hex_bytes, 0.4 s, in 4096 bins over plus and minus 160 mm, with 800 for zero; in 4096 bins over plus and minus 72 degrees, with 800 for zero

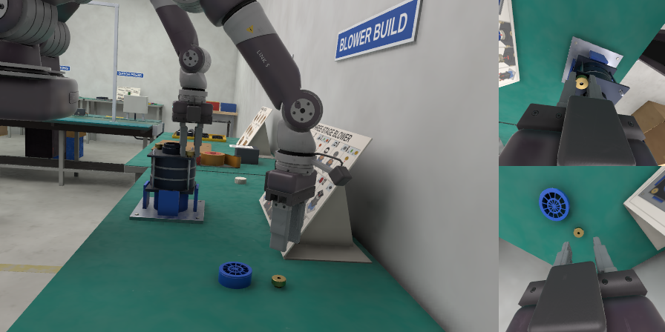R 86 239 625, -1 100 -1, 53 1 85, 43. L -136 152 941, 0 100 0, -97 0 -24, 24. Base. Camera 326, 2 18 98, 100 -9 0

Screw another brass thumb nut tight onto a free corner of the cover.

8008008008008008008B38008008007FE802DBAFFF800800800
